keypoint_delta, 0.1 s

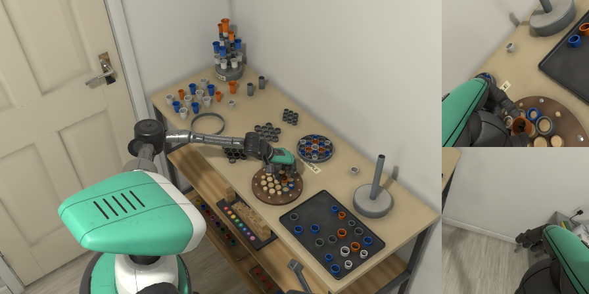R 188 1133 508, 0 100 0, 97 0 23, 96, tips 15 -12 123, 21 106 124, 4 106 125, -13 107 122, -28 104 102. L 118 1335 1145, 3 100 0, -94 3 -33, 12, tips 15 -27 124, 16 -64 125, 6 -44 65, -10 -42 57, -22 -42 52. Base. Camera 1395, -6 71 70, 100 8 0

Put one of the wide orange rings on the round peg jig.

R500500500500500500500500500 L501502500510500504488501496t501493498i501507499m500500501r500500500l500500500 B500500500
